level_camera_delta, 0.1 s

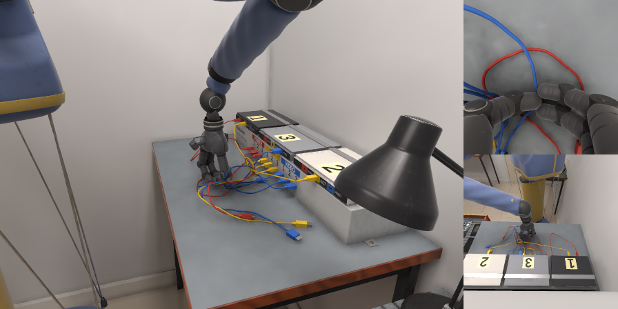R -58 447 909, 0 100 0, -59 0 81, 0, tips 0 -11 160, 15 5 161, -15 4 160. Camera 464, 0 36 93, 100 1 0

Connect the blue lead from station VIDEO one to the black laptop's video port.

R475495504500510500500t500509495i500493496m500494497
